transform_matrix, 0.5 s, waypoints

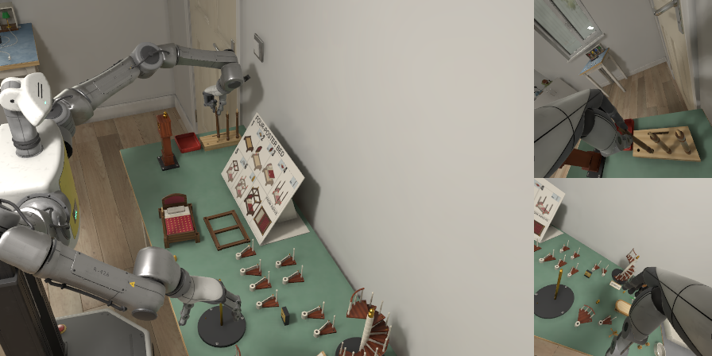R 439 -474 311, 0 0 -100, 100 0 0, 104, tips 9 -10 133, 25 112 135, 7 113 135, -11 113 131. L 655 602 181, 0 0 -100, 57 -82 0, 1, tips 17 -39 134, 17 -64 135, 7 -47 78, -11 -43 69. Base. Camera 346 -1270 1376, 21 74 -63, 97 -25 3
right matrix: 0.000 1.000 -0.003 0.439 1.000 0.000 0.000 -0.474 0.000 -0.003 -1.000 0.311; gripper: 0.104; thumb: 0.009 -0.010 0.133; index: 0.025 0.112 0.135; middle: 0.007 0.113 0.135; ring: -0.011 0.113 0.131
left matrix: 0.819 0.574 0.004 0.655 0.574 -0.819 0.005 0.602 0.006 -0.002 -1.000 0.181; gripper: 0.001; thumb: 0.017 -0.039 0.134; index: 0.017 -0.064 0.135; middle: 0.007 -0.047 0.078; ring: -0.011 -0.043 0.069
base: 0.000 0.000 0.000

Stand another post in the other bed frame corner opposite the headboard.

right matrix: 0.000 1.000 -0.002 0.438 1.000 0.000 0.002 -0.474 0.002 -0.002 -1.000 0.311
left matrix: 0.877 0.481 -0.001 0.635 0.481 -0.877 0.005 0.535 0.002 -0.005 -1.000 0.252; gripper: 0.000; thumb: 0.017 -0.041 0.134; index: 0.017 -0.063 0.135; ring: -0.011 -0.044 0.069
